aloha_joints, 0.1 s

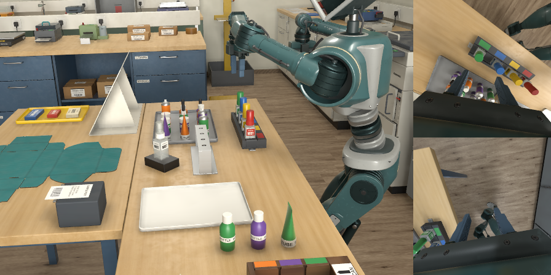R joints 134 95 -115 122 -83 108 -96, 308 -418 191, 0 0 -100, -82 -58 0, 52. L joints 108 -13 -97 51 -70 93 113, 487 -118 224, 0 0 -100, -76 64 0, 60. Torso joints 392. Base. Camera -236 1573 650, 43 -83 -36, -89 -45 -2
[1.890, -0.225, -1.685, 0.883, -1.216, 1.625, 1.971, 0.54, 2.336, 1.657, -2.004, 2.131, -1.442, 1.880, -1.677, 0.47, 0.392, 0.000, 0.000, 0.000]

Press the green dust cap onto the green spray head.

[1.920, -0.190, -1.645, 0.900, -1.216, 1.671, 1.714, 0.54, 2.335, 1.657, -2.005, 2.130, -1.443, 1.880, -1.677, 0.47, 0.392, 0.000, 0.000, 0.000]
